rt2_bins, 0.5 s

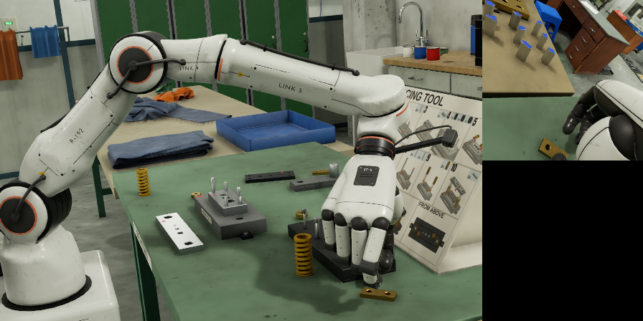R 573 -394 31, 0 0 -100, -69 -73 0, 18, tips 24 39 154, 24 95 156, 9 61 105, -14 57 94, -30 56 85. Base. Camera 128 -1206 469, 27 93 -24, 95 -30 -9

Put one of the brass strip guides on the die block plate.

0 128 128 123 128 128 128 221 128 128 128 128 128 128 128 128 128 128 128 128 128 128 128 128 128 128
